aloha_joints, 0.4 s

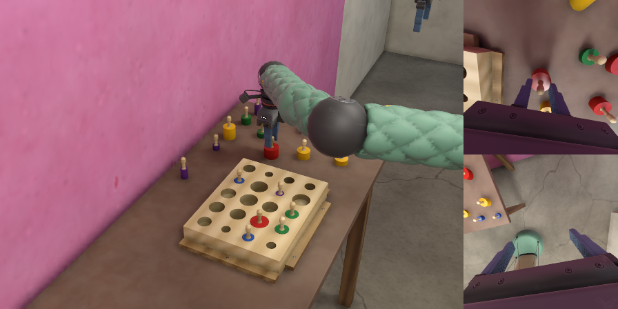R joints 106 59 -83 119 -73 103 -126, 636 -277 316, 0 0 -100, 14 -99 0, 110. L joints 103 39 -114 91 100 -74 56, 862 226 59, 0 0 -100, 14 -99 0, 34. Torso joints 526. Camera 158 1380 942, 49 -66 -57, -81 -59 -1
[1.806, 0.688, -1.995, 1.585, 1.749, -1.296, 0.971, 0.31, 1.841, 1.029, -1.448, 2.072, -1.277, 1.804, -2.193, 1.00, 0.526]

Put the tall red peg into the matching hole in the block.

[1.799, 0.689, -1.995, 1.586, 1.743, -1.291, 0.973, 0.31, 1.842, 1.030, -1.448, 2.073, -1.277, 1.804, -2.193, 1.00, 0.526]
